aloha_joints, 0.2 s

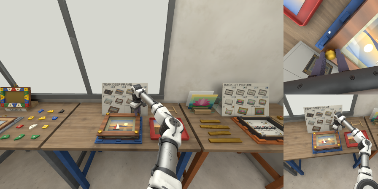R joints 27 83 -77 63 78 -98 160, 889 42 72, -1 0 -100, -81 59 0, 26. Torso joints 670. Base. Camera 260 1 623, 86 1 -51, 1 -100 0
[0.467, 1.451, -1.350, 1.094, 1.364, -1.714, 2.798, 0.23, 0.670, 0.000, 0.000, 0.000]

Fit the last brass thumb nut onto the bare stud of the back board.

[0.468, 1.455, -1.357, 1.098, 1.368, -1.713, 2.929, 0.37, 0.668, 0.000, 0.000, 0.000]
